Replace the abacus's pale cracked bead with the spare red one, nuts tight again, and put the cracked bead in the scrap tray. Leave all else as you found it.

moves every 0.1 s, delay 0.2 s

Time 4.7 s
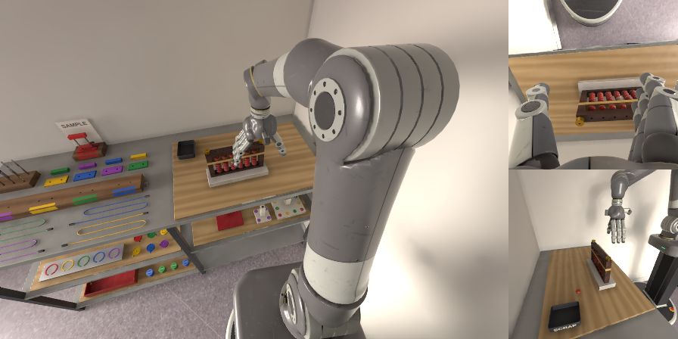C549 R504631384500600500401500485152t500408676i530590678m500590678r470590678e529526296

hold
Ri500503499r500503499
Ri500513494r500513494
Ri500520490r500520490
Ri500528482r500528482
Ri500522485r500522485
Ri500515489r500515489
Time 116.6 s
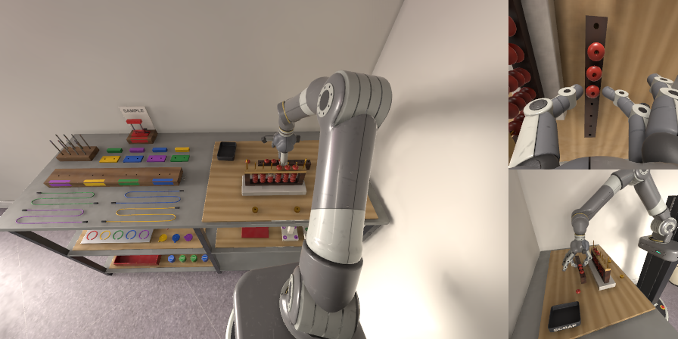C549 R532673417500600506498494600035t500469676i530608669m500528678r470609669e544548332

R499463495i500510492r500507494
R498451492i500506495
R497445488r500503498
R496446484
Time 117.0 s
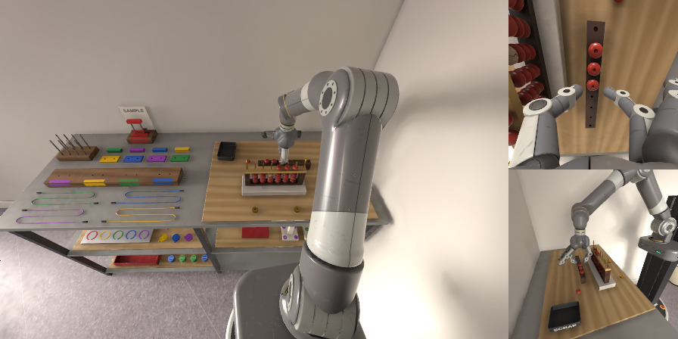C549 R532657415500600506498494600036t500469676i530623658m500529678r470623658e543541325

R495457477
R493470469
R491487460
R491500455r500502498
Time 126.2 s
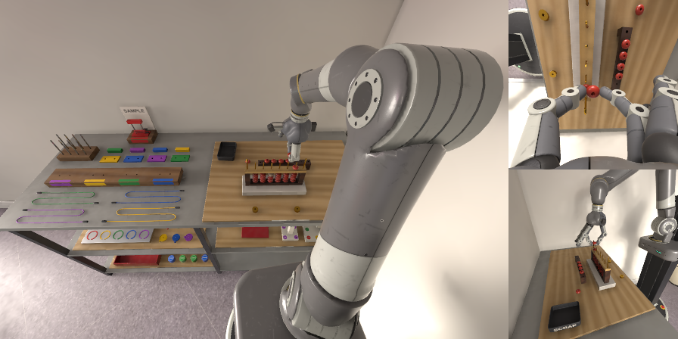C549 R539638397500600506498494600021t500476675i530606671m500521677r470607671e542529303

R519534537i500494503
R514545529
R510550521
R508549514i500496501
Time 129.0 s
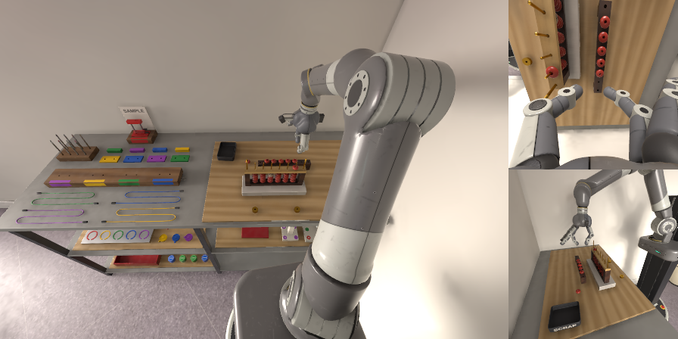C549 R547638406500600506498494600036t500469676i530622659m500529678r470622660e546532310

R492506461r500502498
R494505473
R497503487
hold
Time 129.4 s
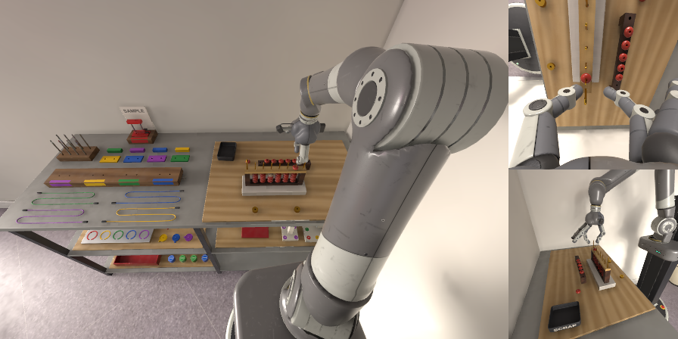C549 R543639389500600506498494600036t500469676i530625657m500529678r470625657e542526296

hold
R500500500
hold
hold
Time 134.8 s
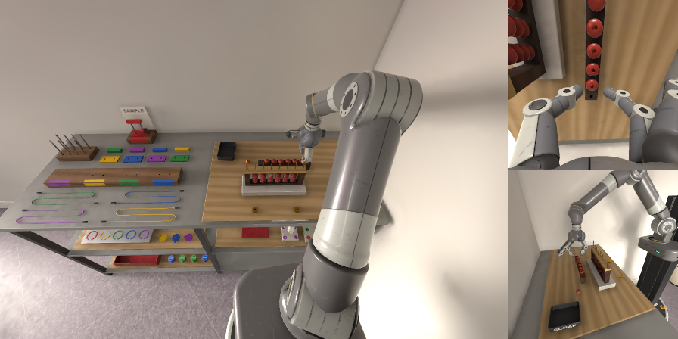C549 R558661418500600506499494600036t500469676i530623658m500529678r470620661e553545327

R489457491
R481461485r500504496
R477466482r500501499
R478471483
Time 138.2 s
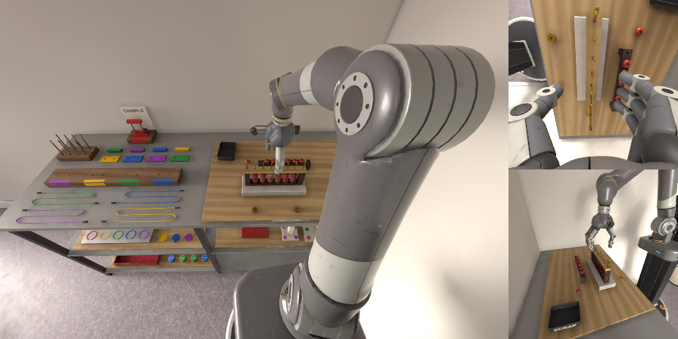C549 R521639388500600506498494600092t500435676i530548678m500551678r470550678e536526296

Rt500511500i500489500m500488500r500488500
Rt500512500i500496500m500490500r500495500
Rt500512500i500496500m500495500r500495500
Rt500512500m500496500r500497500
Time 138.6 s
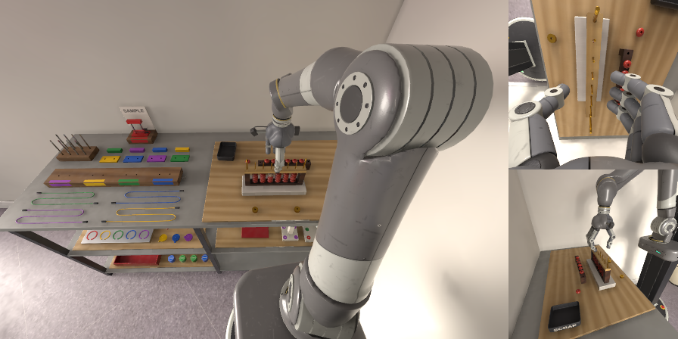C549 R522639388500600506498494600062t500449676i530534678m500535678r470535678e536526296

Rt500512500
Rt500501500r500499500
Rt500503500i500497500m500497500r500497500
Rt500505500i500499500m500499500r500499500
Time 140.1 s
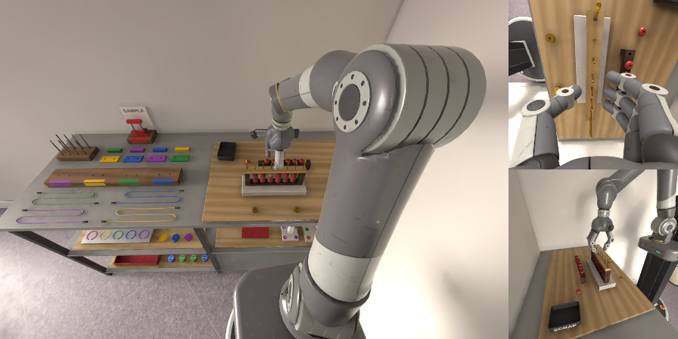C549 R522644388500600506498494600040t500467675i530531678m500531678r470531678e537527300

R500516500
R500513500
R500510499t500507500i500492500m500492500r500492500
R500505500t500511500i500488500m500488500r500488500
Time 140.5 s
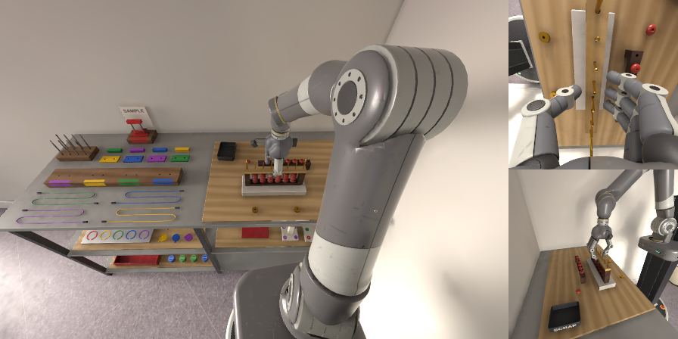C549 R522653388500600506498494600041t500467675i530531678m500531678r470532678e538529304

R500501500t500511500
R500500500t500505499i500498499m500498499r500498499
Rt500515494i500493497m500494497r500494497
Rt500525489i500488495m500488495r500489495
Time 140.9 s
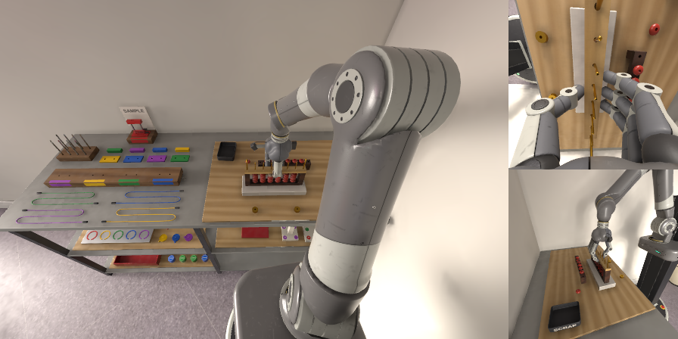C549 R522656388500600506498494600026t500473676i530523679m500523679r470523678e538529305

Rt500526488i500486495m500486495r500487495
Ri500485495m500485495r500486496
hold
R500495500t500525490
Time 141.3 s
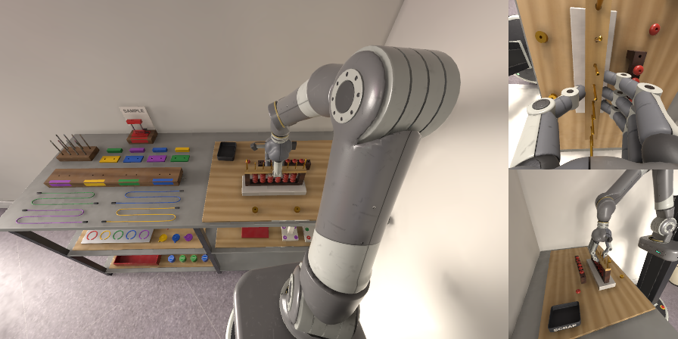C549 R522656388500600506498494600024t500476674i530523678m500523677r470523677e538529305

R500487500
R500480500
R500477500
R500475500
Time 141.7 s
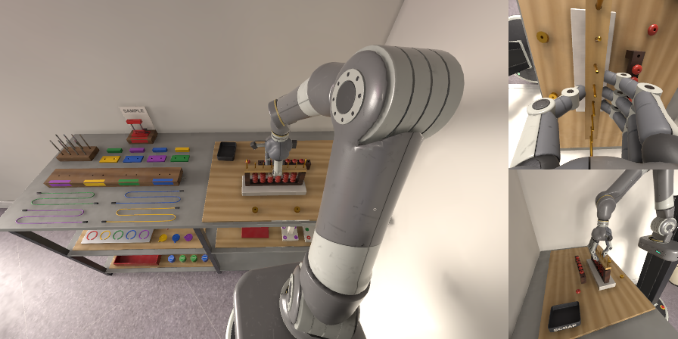C549 R522652388500600506498494600024t500476675i530523678m500523677r470523677e538528302

R500475500
R500474500
R500473500
R500480493
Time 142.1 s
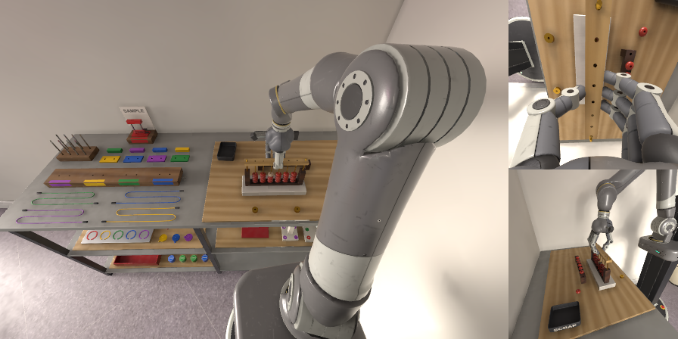C549 R522641388500600506498494600024t500476675i530523678m500523677r470523677e537526297

R501497480
R501514469
R501527463
R501536464
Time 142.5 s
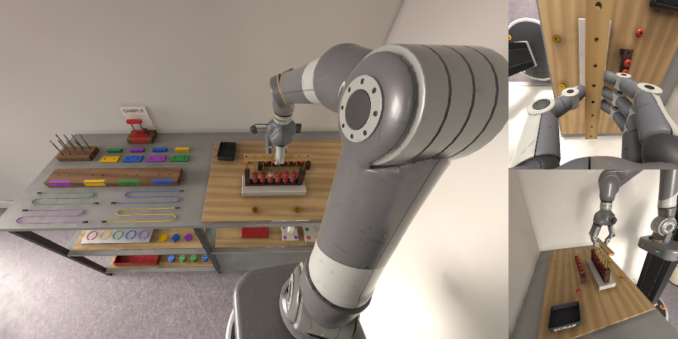C549 R522636382500600506498494600023t500476675i530523678m500523677r470523677e535524288

R501542469
R501546473
R501547474
R501545476
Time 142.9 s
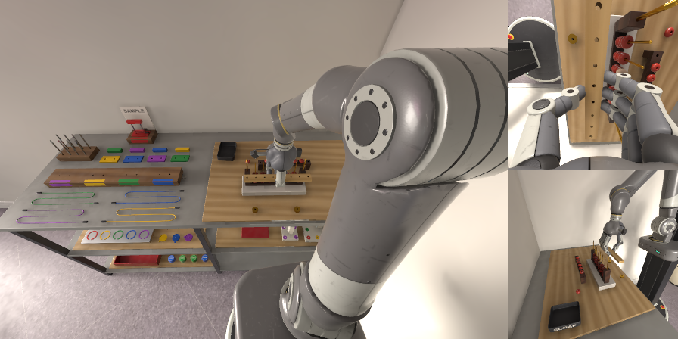C549 R522653367500600506498494600023t500476675i530523678m500523677r470523677e535524287

R501541481
R501531488
R500517495
R500509499
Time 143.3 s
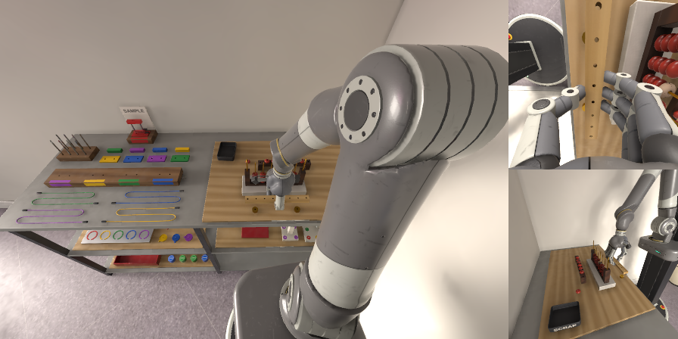C549 R523672358500600505498495600023t500476675i530523678m500523677r470523677e536526295

R500508499
R500508500
R500508500
R500508499
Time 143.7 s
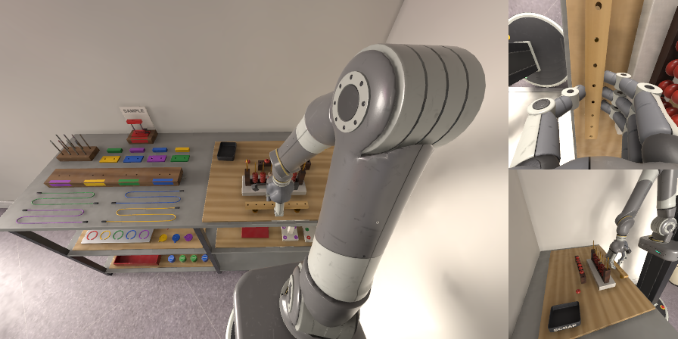C549 R523678357500600506498494600023t500476675i530523678m500523677r470523677e536527299

R500508499
R500506500
hold
hold
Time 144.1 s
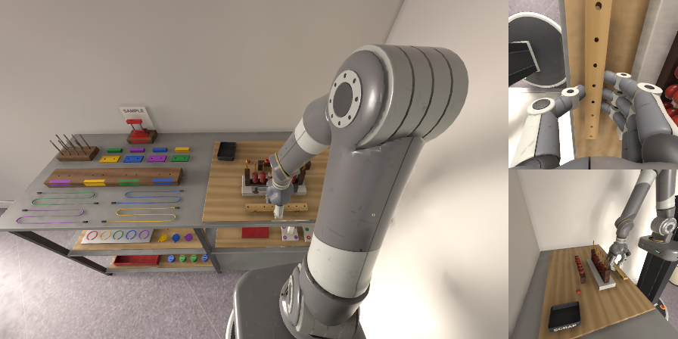C549 R523681357500600506498494600023t500476675i530523678m500523677r470523677e536528302

hold
Rt500513496i500492498m500492498r500493498
Rt500501500i500499500m500499500r500499500
Rt500499500i500502500m500502500r500502500
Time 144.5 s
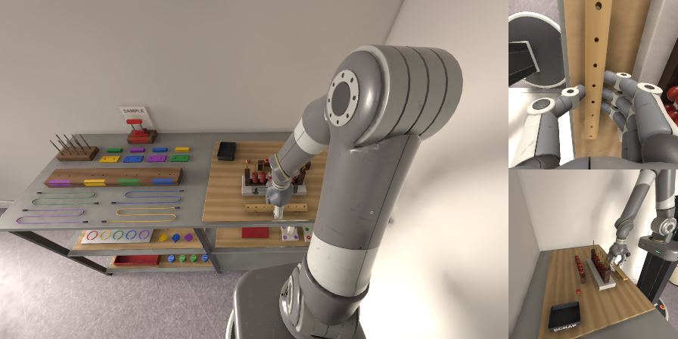C549 R523681357500600506498494600024t500476675i530523678m500523677r470523678e536528302

R500497500t500498500i500503500m500503500r500503500
R500488500t500497500i500504500m500504500r500504500
R500476501t500494500i500506500m500505500r500506500
R499462505t500494500m500505500
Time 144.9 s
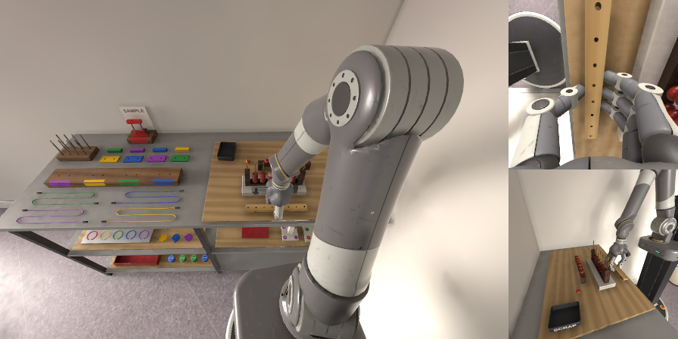C549 R523680357500600506498494600029t500473675i530526678m500526678r470526678e536527300

R498451511i500504500
R497445518
R496444524
R496444527t500499500
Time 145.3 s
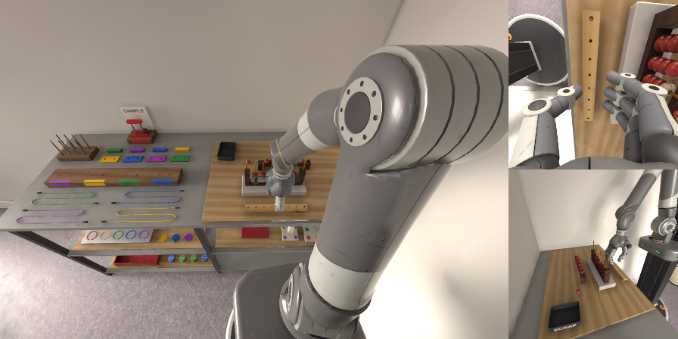C549 R522662360500600506498494600039t500468675i530531678m500531678r470531678e534523285

R496447529
R494460537
R493476544
R493490541
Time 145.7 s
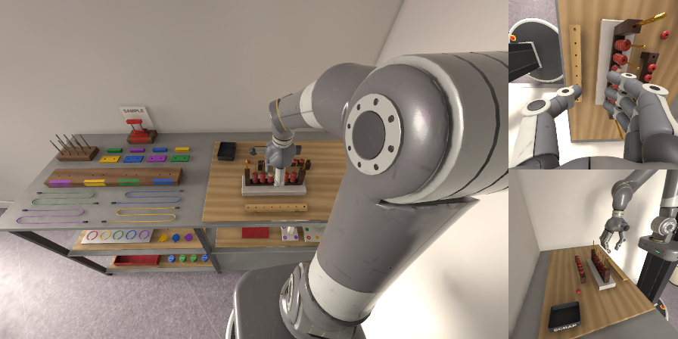C549 R520638373500600506498494600041t500467675i530531678m500531678r470531678e534523284

R495496530
R498498515e505504514
hold
hold
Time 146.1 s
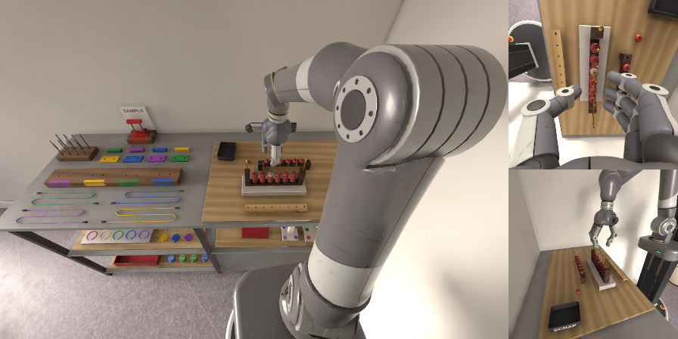C549 R517633388500600505498495600041t500467675i530531678m500531678r470531678e536526295

hold
hold
hold
R500500500t500497501i500505501m500503501r500505502
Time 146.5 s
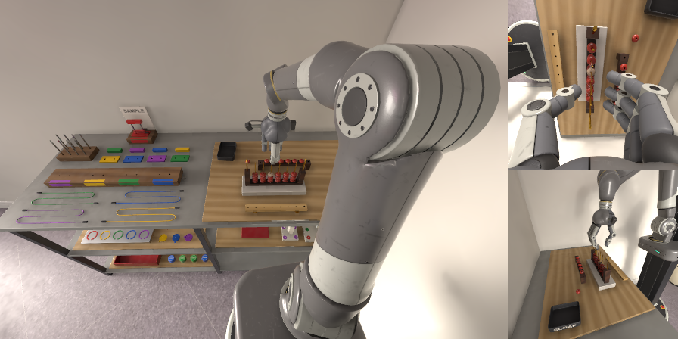C549 R517633388500600506498494600041t500467675i530531678m500531678r470531678e536526295

Rt500482505i500521503m500517504r500523504
Rt500461506i500553501m500538505r500557500
Rt500449501i500581483m500551500r500572489
Rt500458497i500563482m500543496r500564480
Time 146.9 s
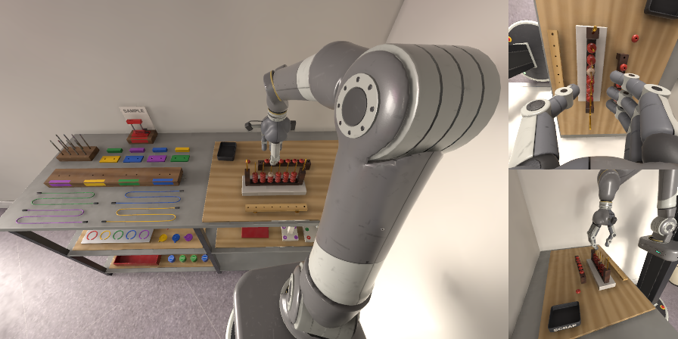C549 R517633388500600506498494600088t500444682i530566682m500556683r470568683e536526295

Rt500475495i500536483r500541478
Rt500484495i500516489r500520485
Rt500491497i500512491r500510491
Rt500495498r500505496
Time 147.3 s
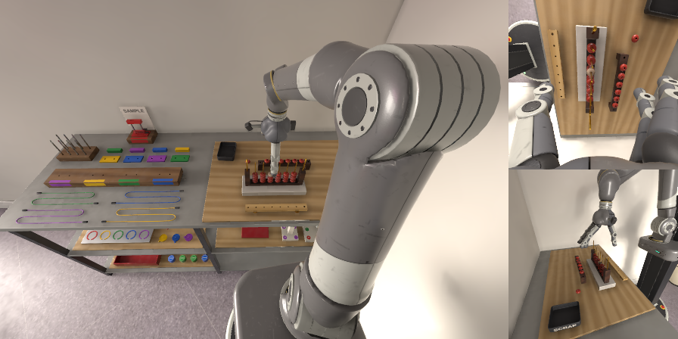C549 R517633388500600506498494600152t500412678i530617664m500589679r470619662e536526295

R500506500t500507499m500492499r500506495
R500517500t500512500m500489500
R500529500t500511499m500489499
R500538500t500509499m500489499r500501499
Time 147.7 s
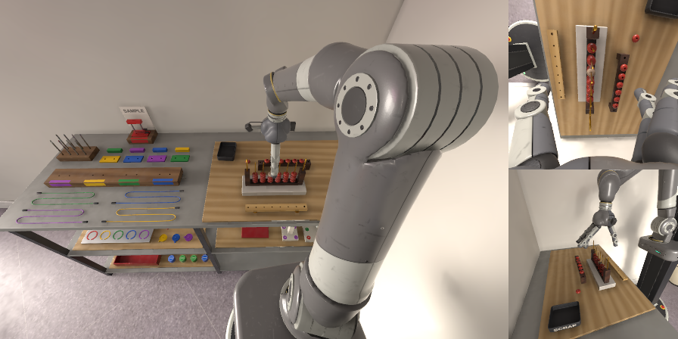C549 R517637388500600506498494600144t500414677i530623658m500582678r470624658e536526296

R500542500t500508500m500489500
R500541500t500507500m500488500
R500535500t500507500m500487500
R500526499t500507499m500488500
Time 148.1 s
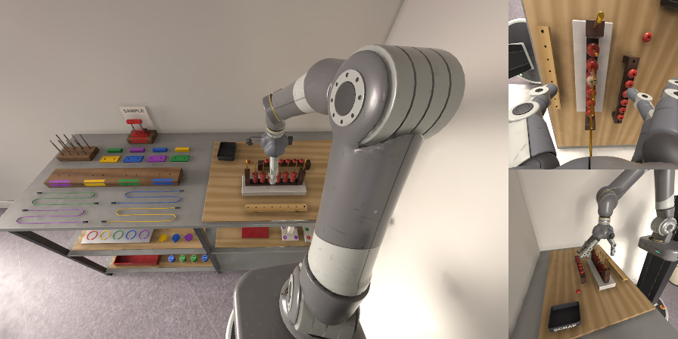C549 R517655388500600505498495600121t500424676i530623658m500569678r470623658e537530305

R500516499t500507499m500488500
R500506500t500508499m500488500
Rt500509500m500488500
Rt500509500m500488500
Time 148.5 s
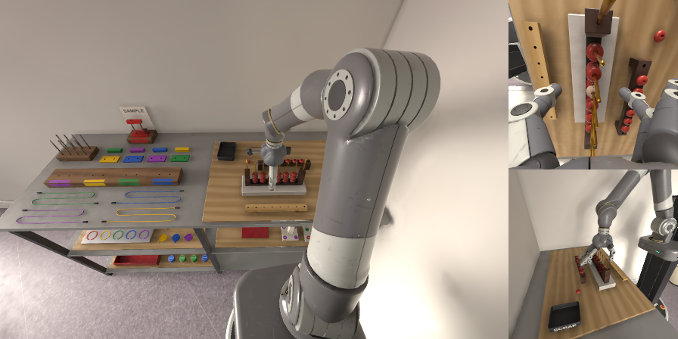C549 R517663388500600506498494600095t500433676i530623658m500552678r470623659e537532310

Rt500510500m500488500
Rt500510500m500488500
Rt500510500m500488500
Rt500510500m500489500
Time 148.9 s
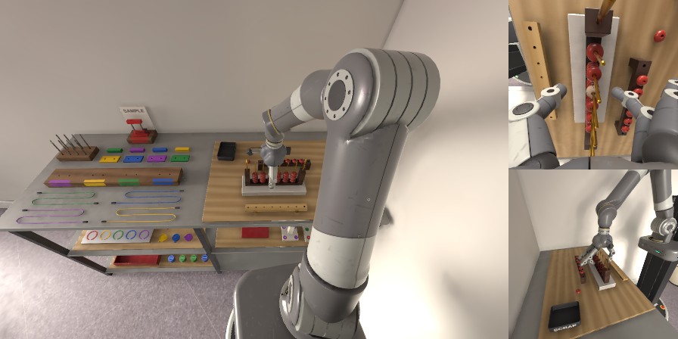C549 R517662388500600506498494600074t500442676i530623658m500540678r470623659e537531309

Rt500512500m500495500
Rt500512500m500496500
Rt500512500
Rt500512500m500498500
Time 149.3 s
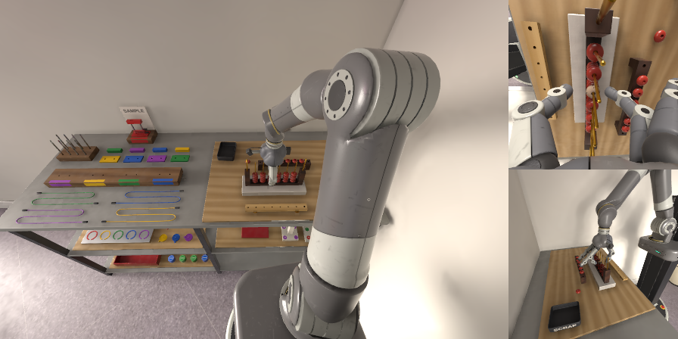C549 R517662388500600506498494600051t500456676i530623658m500531678r470623659e537531310

Rt500504500
Rt500502500i500500499m500494499r500500499
Rt500503500i500501499m500499500r500502498
Rt500505500i500502498r500502498
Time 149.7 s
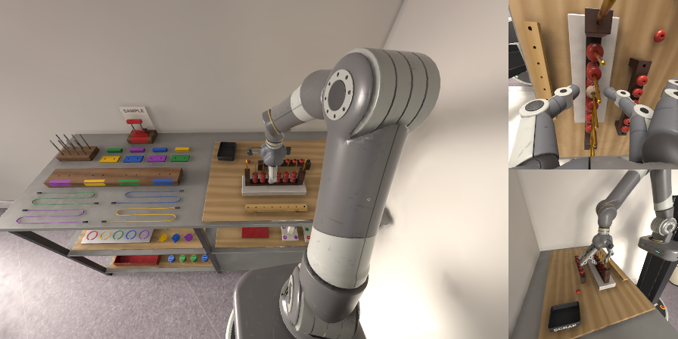C549 R517662388500600506498494600042t500463676i530623659m500529678r470623659e537531310

Rt500505500m500502501
Rt500501500i500503497m500499500
Rt500503499i500501499m500492498r500501499
R500501500t500507500i500503497m500495500r500503497
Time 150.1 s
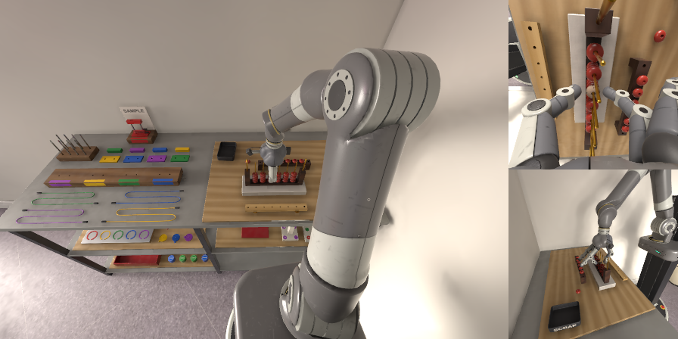C549 R517662388500600506498494600038t500467676i530622660m500528678r470621660e537531309

Rt500512500m500496500
Rm500497501
Rt500505500m500496500
Rt500500499m500498500
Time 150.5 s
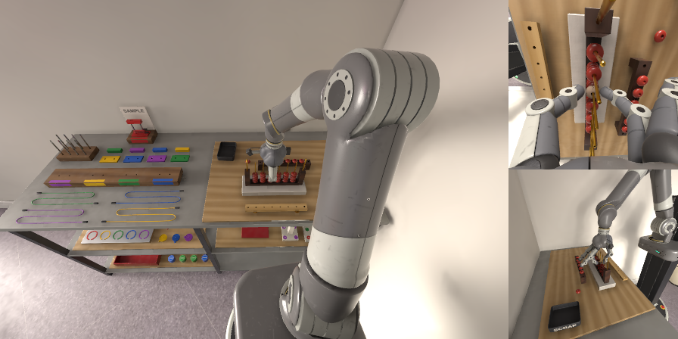C549 R517663388500600506498494600024t500475676i530621660m500523678r470620661e537532310

Rt500502499i500502498m500494498r500503498
Rt500506498i500498501m500490496r500499501
Rt500507498i500494505m500488496r500494505
Rt500508497i500493505r500492506
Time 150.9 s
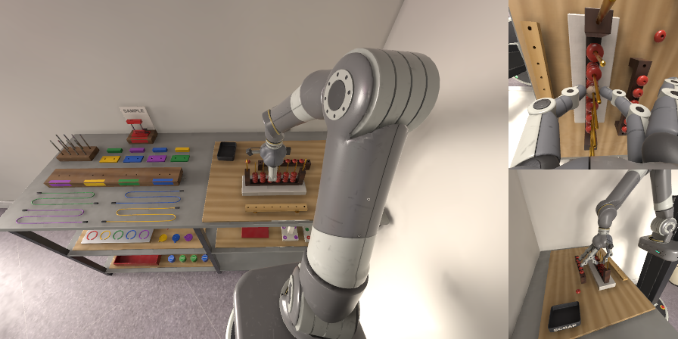C549 R517663388500600506498494600022t500475676i530619662m500521678r470622660e537532310

R500496500i500495504r500491507
R500488500i500495503r500493505
R500479500t500507498i500494504r500492505
R500473499
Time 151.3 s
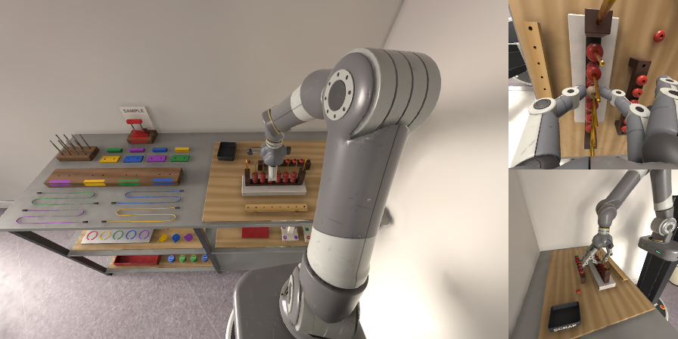C549 R517660388500600506498494600021t500476675i530611668m500521678r470612667e537531308

R500471500i500494503r500495503
R500471501i500496502r500494503
R500471500i500496502r500494503
R500470500i500495502
